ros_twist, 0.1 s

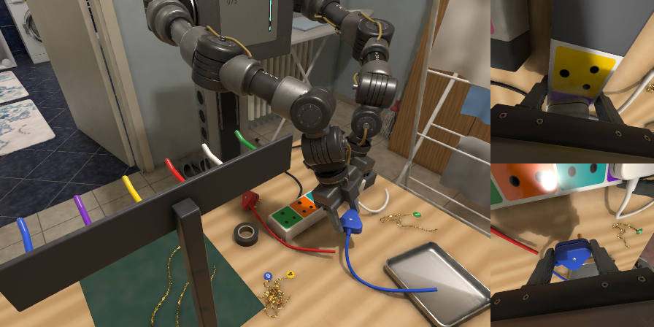R 737 -104 73, 26 27 -93, -22 95 22, 57. L 620 -4 24, 3 -26 -97, 99 11 0, 68. Camera 1051 -551 618, -69 39 -61, 51 86 -2

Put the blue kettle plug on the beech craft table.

right_twist: {linear: {x: 0.001, y: -0.003, z: -0.079}, angular: {x: 0.02, y: 0.01, z: -0.03}}
right_gripper: {position: 0.048}
left_twist: {linear: {x: 0.001, y: -0.005, z: 0.001}, angular: {x: 0.00, y: 0.00, z: 0.00}}
left_gripper: {position: 0.059}
